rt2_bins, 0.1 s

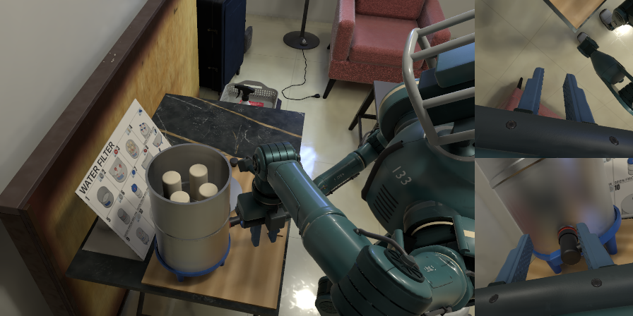R 436 -84 886, 82 58 0, 57 -80 -20, 55. L 361 162 1134, 1 2 -100, -87 -49 -2, 26. Base. Camera 333 682 1836, 12 -72 -69, -98 -20 3

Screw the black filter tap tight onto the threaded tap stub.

0 128 128 122 122 124 127 126 128 128 128 128 128 128 195 128 128 128
